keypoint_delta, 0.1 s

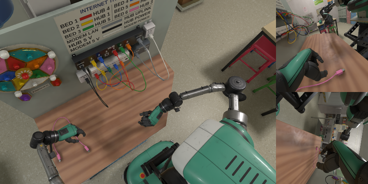R 108 960 250, -78 60 16, -20 0 -98, 17, tips 15 25 125, 15 69 125, 6 44 75, -10 41 66, -21 39 60. L -221 1017 148, 37 92 -11, -73 22 -65, 17, tips 15 -24 124, 15 -69 126, 7 -43 74, -10 -40 66, -21 -39 59. Base. Camera 1099, 9 92 39, 100 -9 0

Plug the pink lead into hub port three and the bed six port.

R500500500t500500500i500500500m500500500r500500499l500500500 L503523505503488465503495467t500500500i500500500m500500499r500500500l500500499 B500500500
